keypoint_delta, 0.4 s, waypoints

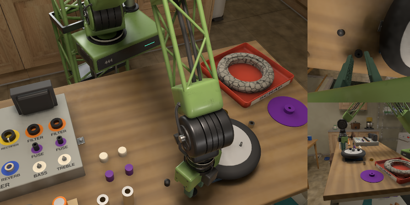R 105 744 394, 0 100 0, 72 0 70, 31. Base. Camera 769, 0 73 68, 100 0 0

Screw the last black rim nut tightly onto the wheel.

R499521500 B500500500
